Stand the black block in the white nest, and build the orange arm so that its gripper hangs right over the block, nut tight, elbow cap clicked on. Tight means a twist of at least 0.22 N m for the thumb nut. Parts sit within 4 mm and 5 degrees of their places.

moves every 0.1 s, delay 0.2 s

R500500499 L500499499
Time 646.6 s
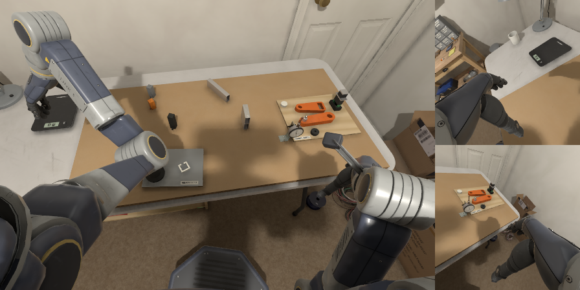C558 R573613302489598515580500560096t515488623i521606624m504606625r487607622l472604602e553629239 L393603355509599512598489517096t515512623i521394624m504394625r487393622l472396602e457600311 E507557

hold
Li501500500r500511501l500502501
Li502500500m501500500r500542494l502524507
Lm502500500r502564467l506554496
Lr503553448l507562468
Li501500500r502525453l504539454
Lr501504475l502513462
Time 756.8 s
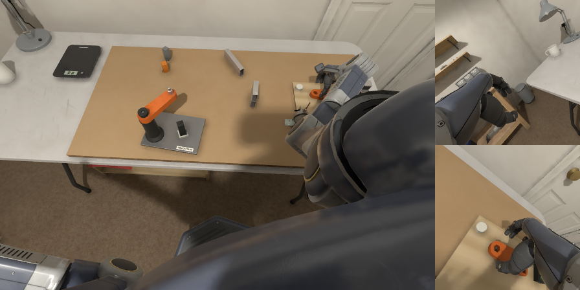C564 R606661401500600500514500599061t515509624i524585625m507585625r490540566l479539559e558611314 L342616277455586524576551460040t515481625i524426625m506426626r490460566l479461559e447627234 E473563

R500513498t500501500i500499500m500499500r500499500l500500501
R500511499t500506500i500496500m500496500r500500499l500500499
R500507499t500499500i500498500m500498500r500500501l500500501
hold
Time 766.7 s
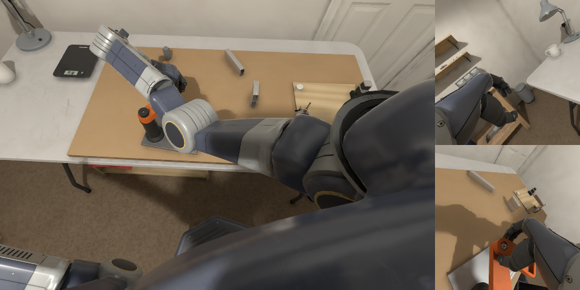C564 R461634373501600496595500533034t515521625i523569625m506571625r490543556l478541551e487588308 L343616277455586524576551460040t515481625i524426625m506426626r490460566l479461559e447627234 E473563

hold
hold
R502500499t501511498i500496499m500495498
Rt501500500i500499500m500499500
Rt500499500i500502500m500501500
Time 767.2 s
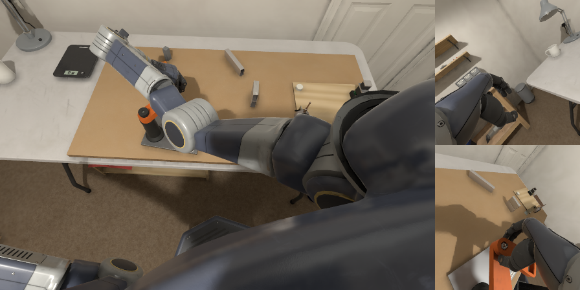C564 R460634373501600496595500533034t515521625i523569625m506571625r490543556l478541551e487587308 L342616277455586524576551460040t515481625i524426625m506426626r490460566l479461559e447627234 E473563

Rt500497500i500503500m500503500
Rt500497500i500504500m500504500
R501499499t500493500i500508500m500508500r500499502l500499501
Rt500493500i500509500m500508500r500496503l501497503
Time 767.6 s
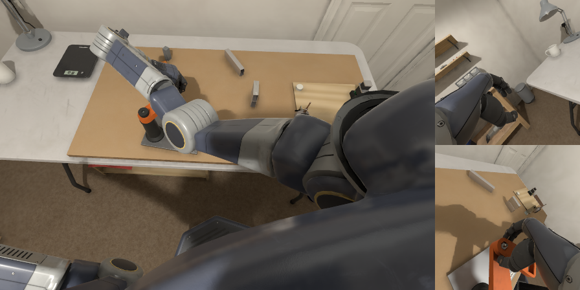C564 R461634373501600496595500533038t515519625i524571625m506573625r490543556l478541551e487588308 L342616277455586524576551460040t515481625i524426625m506426626r490460566l479461559e447627234 E473563

Rr500499505l501498505
Rt500498500r500499504
R501498499r500500507
Rr500499505l500501503
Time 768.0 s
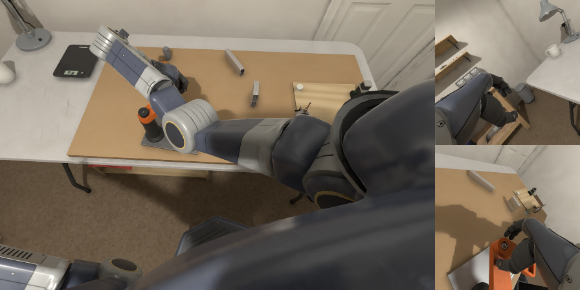C564 R461634372501600496595500533054t515512625i524580625m506581625r490540559l479539554e487588308 L343616277455586524576551460040t515481625i524426625m506426626r490460566l479461559e447627234 E473563

hold
Rr500500502l500500502
Rl500500502
R502495499
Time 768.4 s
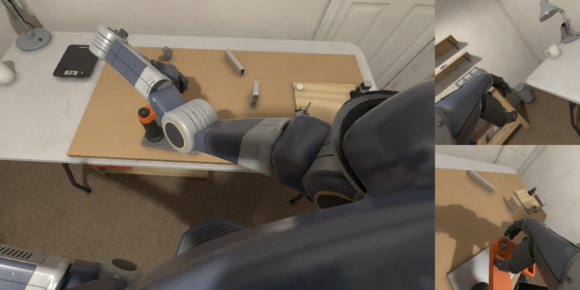C564 R460633372501600496595500533055t515511625i524581625m506582625r490540565l478540558e487587308 L343616277455586524576551460040t515481625i524426625m506426626r490460566l479461559e447627234 E473563

R502486499l500500501
R502479499501501501500
R502476499503501502500
R502481498506500504500
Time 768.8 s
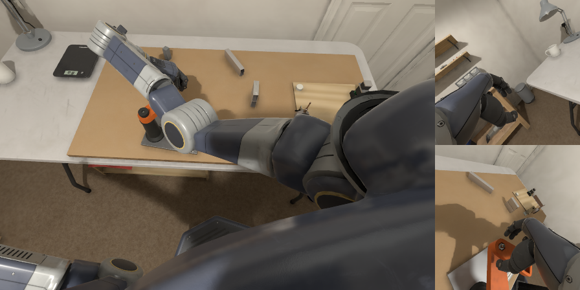C564 R460630372501600496595500532055t515511625i524581625m506582625r490540566l478540559e487587308 L343616277455586524576551460040t515481625i524426625m506426626r490460566l479461559e447627234 E473563

R503490498509500506500e502517485
R503496498512500508500
R503498497513500510500
R503499497513500509500
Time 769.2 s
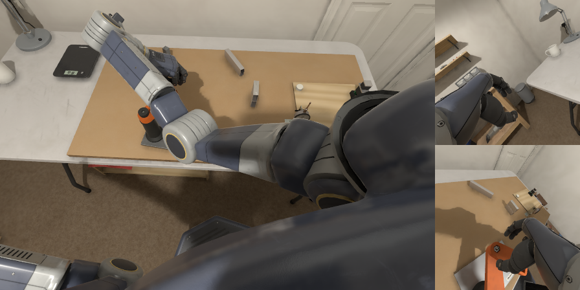C564 R461623372493600506595504532055t515511625i524581625m506582625r490540566l478540559e487591304 L343616277455586524576551460040t515481625i524426625m506426626r490460566l479461559e447627234 E473563

R503499498512500508500
R502499498509500507500
R502499498506500505500
R502499499504500503500
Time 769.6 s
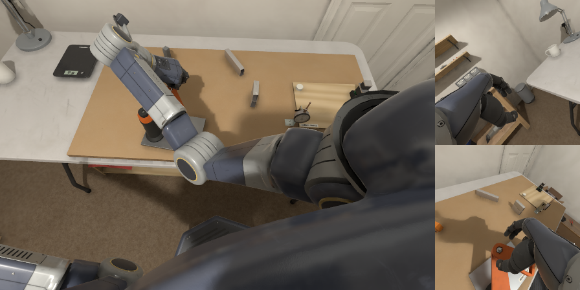C564 R461622372479594526593511534055t515511625i524581625m506582625r490540566l478540559e492603295 L342616277455586524576551460040t515481625i524426625m506426626r490460566l479461559e447627234 E473563

hold
hold
hold
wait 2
R501501500
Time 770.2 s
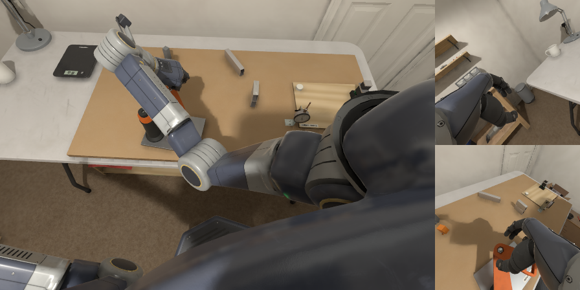C564 R461622372477593529593512534055t515511625i524581625m506582625r490540566l478540559e494605294 L342616277455586524576551460040t515481625i524426625m506426626r490460566l479461559e447627234 E473563

hold
hold
hold
B499497500
B498488500
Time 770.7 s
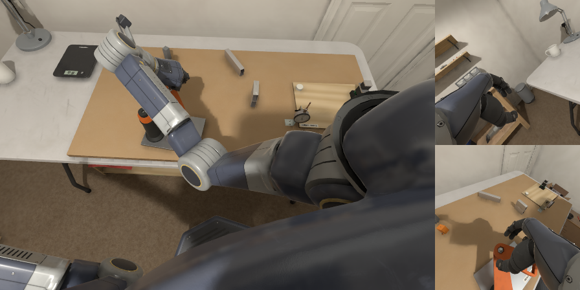C564 R461623372477593529593512534055t515511625i524581625m506582625r490540566l478540559e494605294 L342616277455586524576551460040t515481625i524426625m506426626r490460566l479461559e447627234 E473563

B496476500
B493463499
B491453499
B490446499
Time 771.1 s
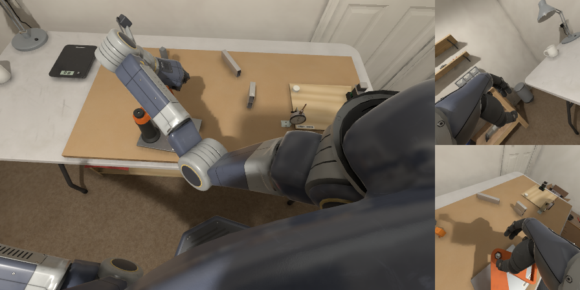C564 R462622373477593529593512534055t515511625i524581625m506582625r490540566l478540559e494605294 L344617278456586524577550460040t515481625i524426625m506426626r490460566l479461559e447627234 E473563

B489441499
B489439499
B489440499
B490444499
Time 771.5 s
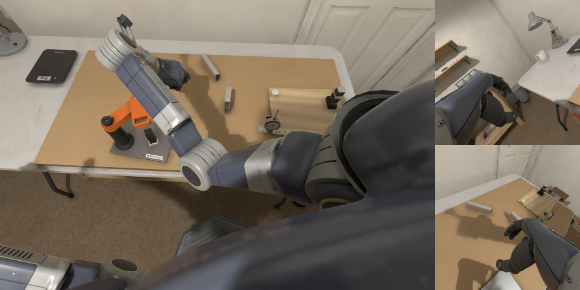C564 R461623372477593529593513534055t515511625i524581625m506582625r490540566l478540559e490605293 L343616277455586524576551460040t515481625i524426625m506426626r490460566l479461559e444627233 E473563

B491451500
B493460500
B494471499
B497483499
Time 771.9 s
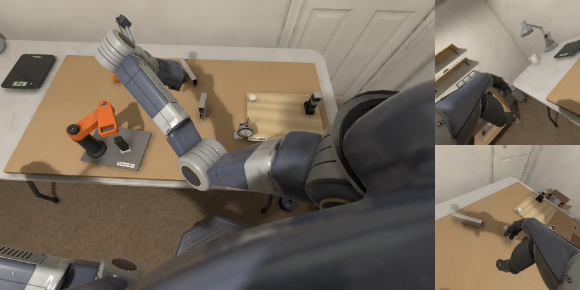C564 R460623372476593529593513534055t515511625i524581625m506582625r490540566l478540559e490605293 L342616277455586523576551460040t515481625i524426625m506426626r490460566l479461559e444627233 E473563

hold
hold
hold
hold
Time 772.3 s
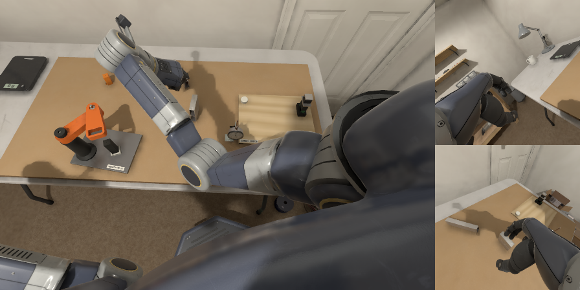C564 R460623372476593529593513534055t515511625i524581625m506582625r490540566l478540559e493605294 L342616277455586523576551460040t515481625i524426625m506426626r490460566l479461559e446627234 E473563

hold
hold
hold
hold
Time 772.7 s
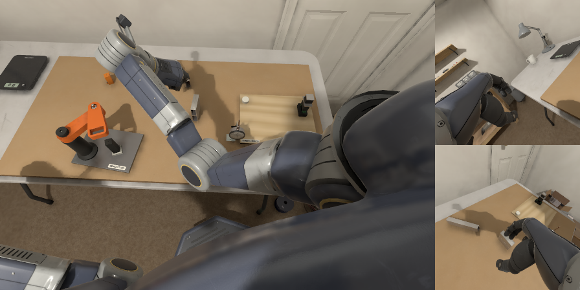C564 R461622372477593529593513534055t515511625i524581625m506582625r490540566l478540559e493605294 L342616277455586524576551460040t515481625i524426625m506426626r490460566l479461559e447627234 E473563

hold
hold
R511500502501497500500
R520500505503494499500
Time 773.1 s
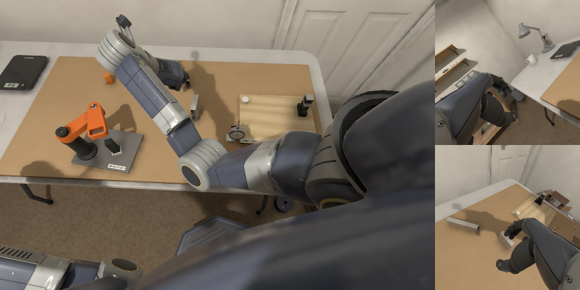C564 R461623372477593529593512534055t515511625i524581625m506582625r490540566l478540559e494605294 L343616277455586524576551460040t515481625i524426625m506426626r490460566l479461559e447627234 E473563

R525501507505491498500t500501500
R525502507507488496500
R526502507508486495500t501505500i500497500m500497500r500500499l501500499
R526501507509485494500t500501500i500499500m500499500r500500499l501499500
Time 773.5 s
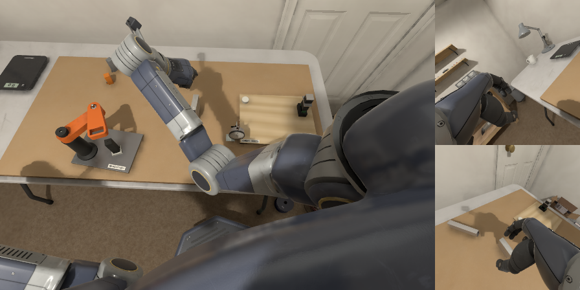C564 R470623375476591532588507547055t515512625i524581625m506582625r490540566l478540559e502612292 L342616277455586524576551460040t515481625i524426625m506426626r490460566l479461559e447627234 E473563

R526501507509485494500r500500499
R526502506510486494500i500501500r500500501
R526502506510487493500
R526502506509487492500
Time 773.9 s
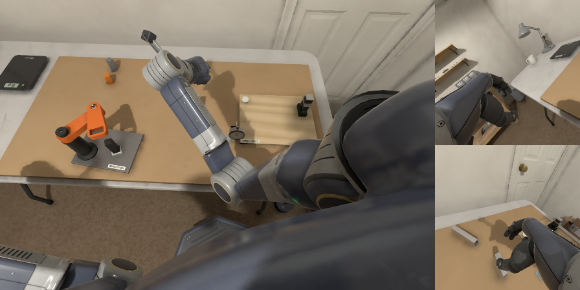C564 R479624379476589538577493564052t515513625i524580625m506581625r490540566l479539559e511619289 L342616277455586524576551460040t515481625i524426625m506426626r490460566l479461559e447627234 E473563

R525501505508487491500
R525501505508487490500t500501500i500499500m500499500
R526502505507486490500i500499500
R527502505506486490500
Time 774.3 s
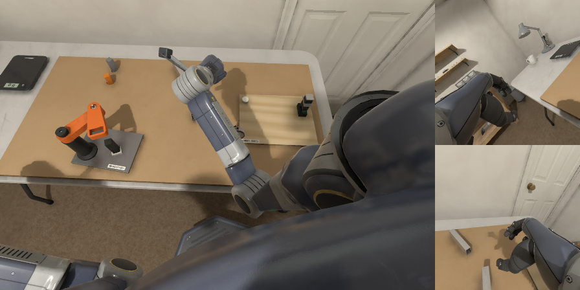C564 R490624382479587545560475576053t515513625i524580625m506581625r490540567l479539559e524624282 L342616277455586524576551460040t515481625i524426625m506426626r490460566l479461559e447627234 E473563

R527501504505487490500
R526501504504487489500
R526502504504486489500
R526502503504486489500
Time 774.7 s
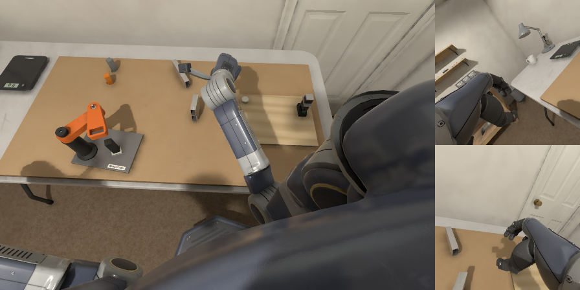C564 R503625384484586548535460585051t515513625i524580625m506580625r490540567l479539560e536627275 L342616277455586524576551460040t515481625i524426625m506426626r490460566l479461559e447627234 E473563

R527502503503487488500
R527502503503487488500
R527502502503486489500t500505499i500497500m500497499r500500499l500501499
R527502501503486489500t500500499i500499500m500499500l500501500
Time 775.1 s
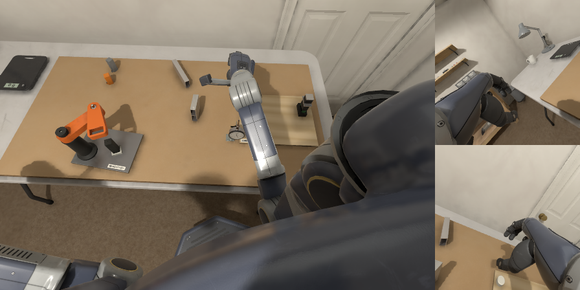C564 R513626386488586549512452587051t515513625i524580625m506580625r490540567l479539560e539627271 L342616277455586524576551460040t515481625i524426625m506426626r490460566l479461559e447627234 E473563

R527502501502486488500t500500499
R527502501502486488500t500499500l500500501
R526502500501486488500
R526502500501486488500i500499500m500499500
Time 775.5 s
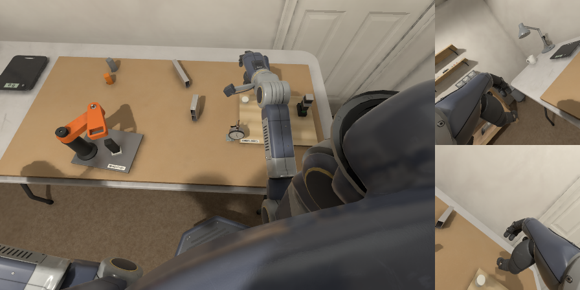C564 R525627387493586550485450585049t515515624i524578625m506579625r490540566l479540559e540627269 L342616278455586524576551460040t515481625i524426625m506426626r490460566l479461559e447627234 E473563

R526502500501486488500i500499500
R526502499501486488500i501500500
R526503498501486488500i500501500
R526503498500486488500
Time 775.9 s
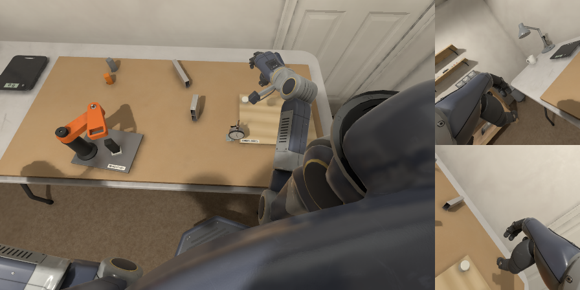C564 R537628387498586550459453579048t515515624i524578625m506578625r490540566l479539560e538627272 L342616277455586524576551460040t515481625i524426625m506426626r490460566l479461559e447627234 E473563

R527503498499486488500
R527503498499486488500
R526503497499486488500
R526503496498486488500
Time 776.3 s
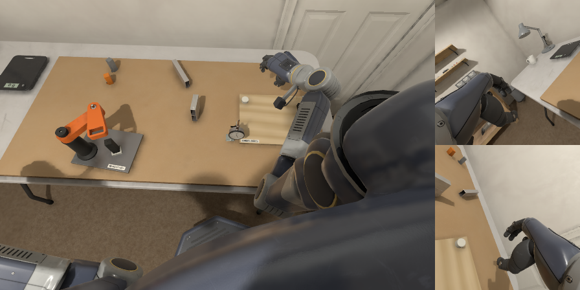C564 R548630387502586550436463567048t515515624i524579625m506578625r490540566l479539560e537627281 L342616277455586524576551460040t515481625i524426625m506426626r490460566l479461559e447627234 E473563

R526503496496486489500
R525503497493486490500
R524503497491487492500
R524503497490487493500
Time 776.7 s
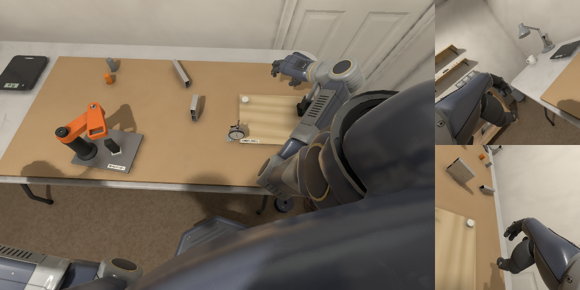C564 R561632385507588546416480550048t515515624i524579625m506578625r490540566l479539560e541623297 L342616277455586524576551460040t515481625i524426625m506426626r490460566l479461559e447627234 E473563

R523503497489487495500
R522503496488487496500
R521503496488487497500
R520503497487488498500
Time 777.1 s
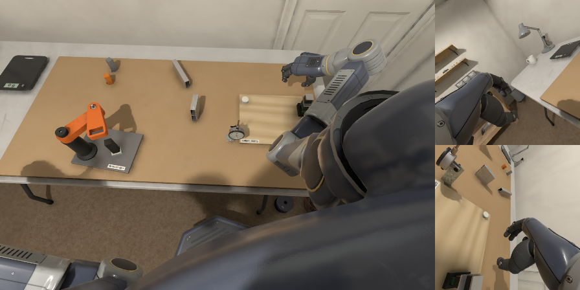C564 R570634384506593535407493537048t515515624i524579625m506578625r490540566l479539560e547618306 L342616277455586524576551460040t515481625i524426625m506426626r490460566l479461559e447627234 E473563

R520504497487488499500
R520504496487487499500
R519505496488488500500
R518507496489490501500
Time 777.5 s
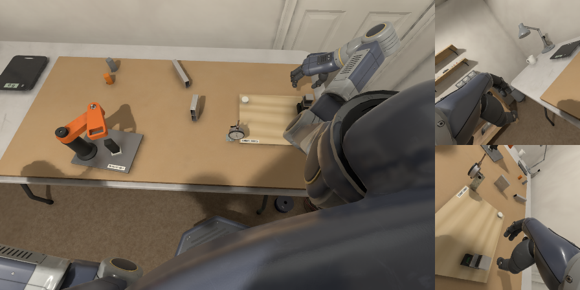C564 R579636382504598517402501518048t515515624i524579625m506578625r490540566l479539560e557609317 L342616277455586524576551460040t515481625i524426625m506426626r490460566l479461559e447627234 E473563

R515509496491493502500
R510509497494496502500
R505506497497498501500
hold
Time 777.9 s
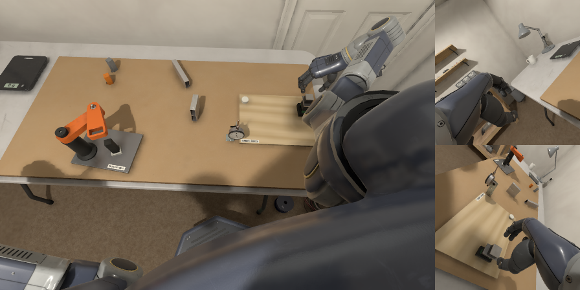C564 R586640380500600502400500505048t515515624i524579625m506578625r490540566l479539560e567600323 L342616277455586524576551460040t515481625i524426625m506426626r490460566l479461559e446627234 E473563

hold
hold
hold
hold
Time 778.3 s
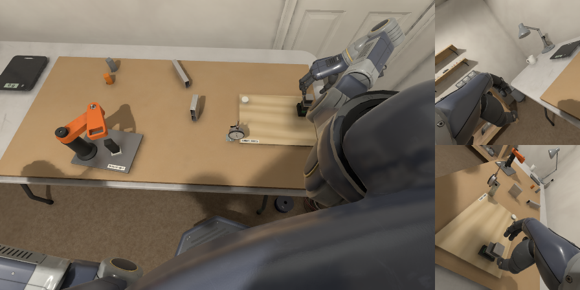C564 R587641380500600500400500503048t515515624i524579625m506578625r490540566l479539560e569598323 L342616277455586524576551460040t515481625i524426625m506426626r490460566l479461559e447627234 E473563

R499499499
R498499499
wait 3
R500506499i500499500
R500514499i500499500
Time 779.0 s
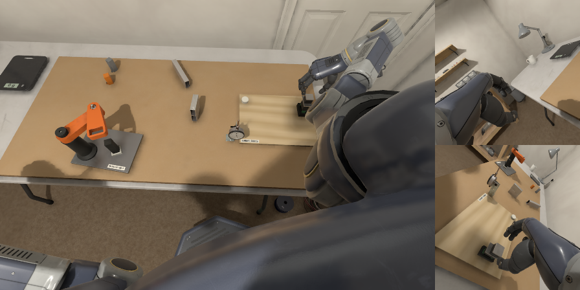C564 R586641380500600500400500504048t515515624i524579625m506578625r490540566l479539560e568598323 L342616277455586524576551460040t515481625i524426625m506426626r490460566l479461559e447627234 E473563

R500517498t500506500i500497500m500497500l500500499
R500516498t500503500i500497500l501500500
R500513498500501500500t500504500i500498500m500498500
R500510499t501509499i500495500m500495499r500500498l500500498
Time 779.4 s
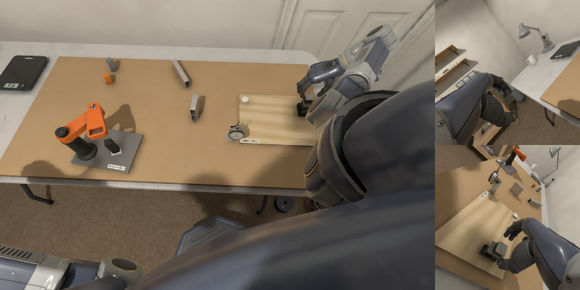C564 R586646380500600500400500504046t515516624i524578625m506577625r490540566l479539560e569599323 L342616277455586524576551460040t515481625i524426625m506426626r490460566l479461559e447627234 E473563

R500505499t500502500i500499500m500498500r500500501l500499500
Rt500508499i500495499m500495499r500500499l500500499
Rt499496501i500501500m500502501r500500501l500500501
Rt500501500i500496500m500497500
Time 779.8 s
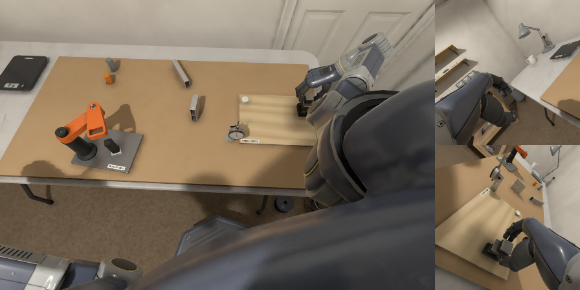C564 R586651380500600500400500504034t516524624i524573625m506573625r490540565l479539558e569599322 L342616277455586524576551460040t515481625i524426625m506426626r490460566l479461559e447627234 E473563

Rt500502501m500496501
Rt500504500i500496500m500495500
Rt500504500i500496500m500495500
Rt500505500i500496500m500495500
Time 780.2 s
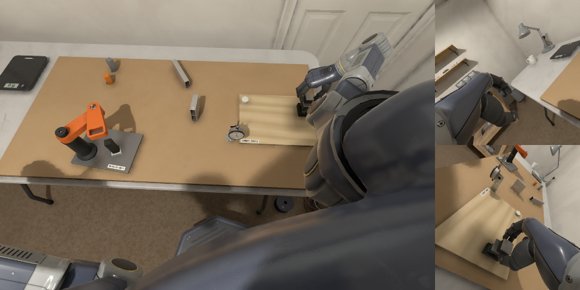C564 R586651380500600500400500504030t515525624i524570625m506569625r490540566l479539559e569599322 L342616277455586524576551460040t515481625i524426625m506426626r490460566l479461559e447627234 E473563

Rt500499500i500496500m500495500
Ri500495500m500500499
Rt500508498i500498499m500497498
Rt501517496i499497499m500495498r500500497l500500498
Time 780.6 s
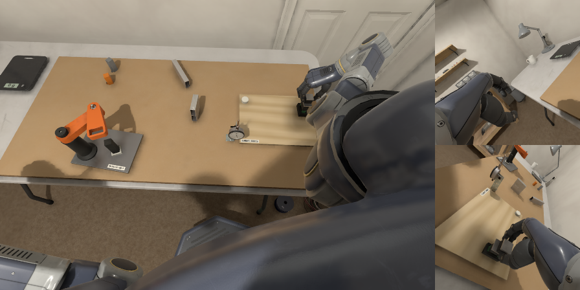C564 R586651380500600500400500504026t515525625i524566625m506566626r490540566l479539559e569599322 L342616277455586524576551460040t515481625i524426625m506426626r490460566l479461559e447627234 E473563

Rt502522494i499494498m500491497l501500497
Ri499492498r500500497
R499498499m499489496r500500497l501501497
R499491499i499491497r500500497
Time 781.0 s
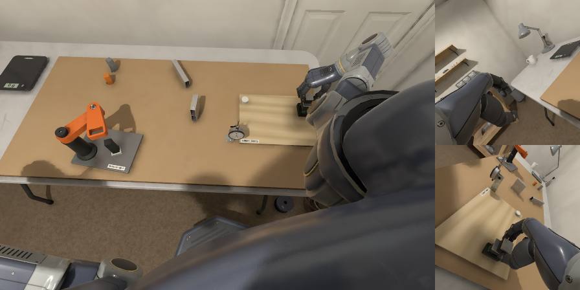C564 R586651380500600500400500504023t515528624i524566625m507566625r490540563l479539557e569599322 L342616277455586524576551460040t515481625i524426625m506426626r490460566l479461559e447627234 E473563

R499482499l500500498
R494477499503500499500r500500497l500500498
R487477499506501498500
R480481500510503497500i499492498r500501497l500501498
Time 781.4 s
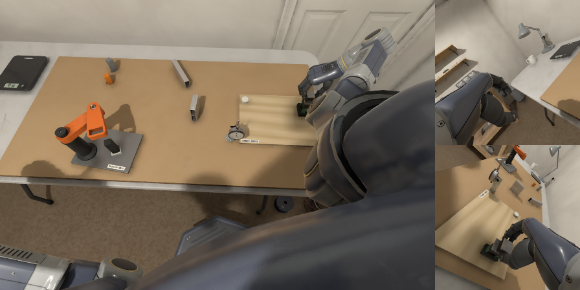C564 R586646380500600501400500504023t515528624i524566625m506566625r490540560l479540554e569599322 L342616277455586523576551460040t515481625i524426625m506426626r490460566l479461559e446627234 E473563

R474485500514505496500
R471488499516505497500e467527481
R471489499517505498500r499501499l500501499
R471490499517505500500
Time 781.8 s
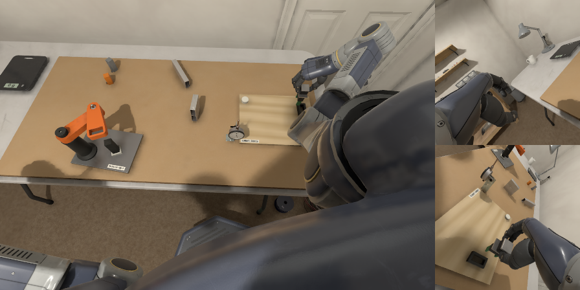C564 R577639381505598518401504510023t516528624i524566625m506566625r491541557l479541552e559608317 L342616277455586523576551460040t515481625i524426625m506426626r490460566l479461559e447627234 E473563

R468490499517505501500
R462489499515506504500t501518495r500502499
R457488499513506506500
R453487499508506509500
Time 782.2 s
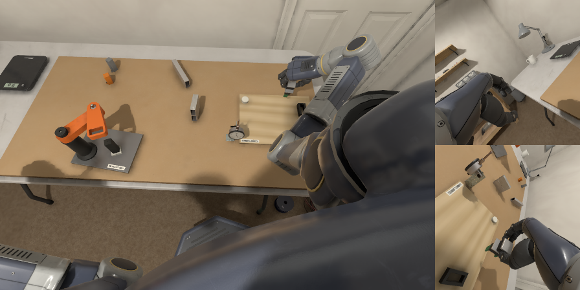C564 R563634382508591541402500519023t516528624i524566625m506566625r490541557l478542552e547618307 L342616277455586523576551460040t515481625i524426625m506426626r490460566l479461559e447627234 E473563

R451487499503507511500
R451487499501507511500
R451487498500506511500
R451488496500506512500
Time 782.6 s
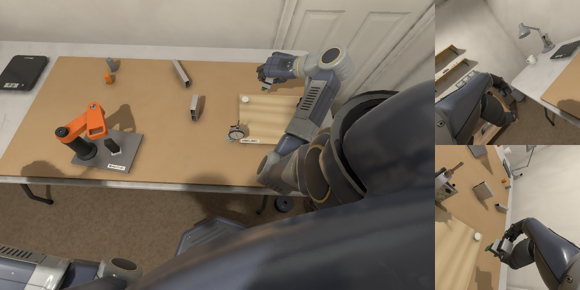C564 R539628382500587549406483530023t516528624i524566625m506565625r490543556l478542551e538624293 L342616277455586523576551460040t515481625i524426625m506426626r490460566l479461559e447627234 E473563

R451488495500506512500
R451488494499506511500
R451488493498506511500
R451489492497506511500
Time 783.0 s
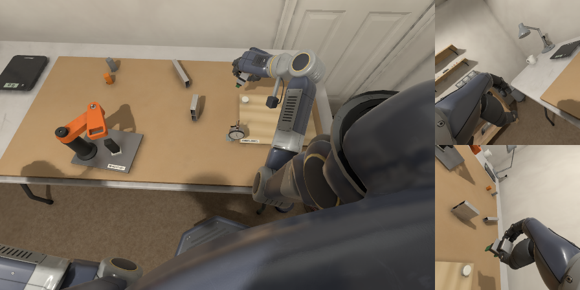C564 R517623381489587549413468538023t516528624i524566625m506565625r490543556l478542551e536626285 L342616277455586524576551460040t515481625i524426625m506426626r490460566l479461559e447627234 E473563

R452489491497506511500
R452488489497507511500
R452488488497507511500
R452489487496506510500
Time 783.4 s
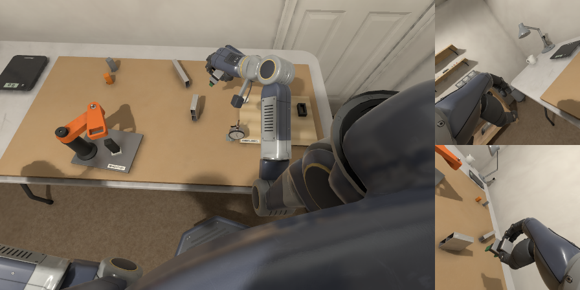C564 R498619377481587546422458547023t516528624i524566625m506565625r490543556l478542551e535627281 L342616277455586524576551460040t515481625i524426625m506426626r490460566l479461559e447627234 E473563

R453490485495506510500t500518494m500490496
R453489484495507510500
R453489483495507510500
R454490481494506509500
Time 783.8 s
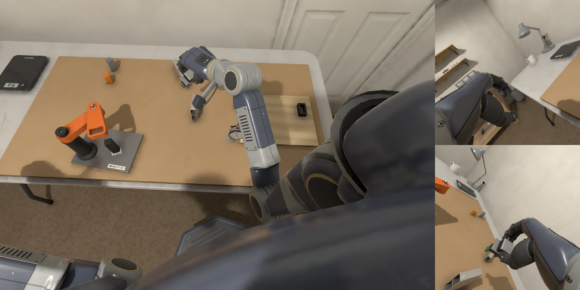C564 R476615372473586542435451558023t515528624i524566625m506565625r490543556l478542551e534627278 L342616277455586524576551460040t515481625i524426625m506426626r490460566l479461559e447627234 E473563

R455491480494506509500
R455491479494507509500
R455491477493507508500
R456492475492506508500
